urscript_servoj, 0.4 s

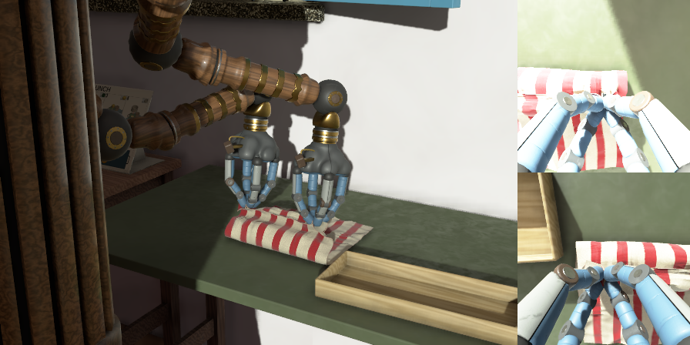R joints -51 65 109 91 -71 -80 -87, 608 -215 96, -18 2 -98, 74 66 -12, 5, tips 0 -12 179, 12 0 178, 0 12 180, -13 0 179. L joints -31 26 9 77 -1 -112 -26, 624 -24 99, -17 2 -99, -65 75 12, 3, tips 0 11 178, 10 -2 176, 0 -11 177, -13 -1 179. Torso joints 536. Base. Camera -720 -799 675, 83 46 -31, 48 -88 -1
servoj([-0.8850, 1.1412, 1.9017, 1.5798, -1.2359, -1.4044, -1.5229]) # right
rq_move(249) # right
set_thumb([0.000, -0.012, 0.179]) # right
set_index([0.012, 0.000, 0.178]) # right
set_middle([0.000, 0.012, 0.180]) # right
set_ring([-0.013, 0.000, 0.179]) # right
servoj([-0.5373, 0.4589, 0.1594, 1.3381, -0.0211, -1.9527, -0.4585]) # left
rq_move(252) # left
set_thumb([0.000, 0.011, 0.178]) # left
set_index([0.010, -0.002, 0.176]) # left
set_middle([0.000, -0.011, 0.177]) # left
set_ring([-0.013, -0.001, 0.179]) # left
set_torso([0.536])
set_base([0.000, 0.000, 0.0000])

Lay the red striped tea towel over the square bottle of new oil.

servoj([-0.7443, 1.1022, 1.8531, 1.3142, -1.2961, -1.3988, -1.3921]) # right
rq_move(255) # right
set_thumb([0.000, 0.018, 0.157]) # right
set_index([-0.028, 0.000, 0.146]) # right
set_middle([0.000, -0.031, 0.144]) # right
set_ring([0.030, 0.000, 0.144]) # right
servoj([-0.4855, 0.6096, 0.1604, 0.9955, -0.0343, -1.8255, -0.4932]) # left
rq_move(255) # left
set_thumb([0.000, -0.016, 0.158]) # left
set_index([-0.024, 0.000, 0.148]) # left
set_middle([0.000, 0.027, 0.146]) # left
set_ring([0.028, 0.000, 0.145]) # left
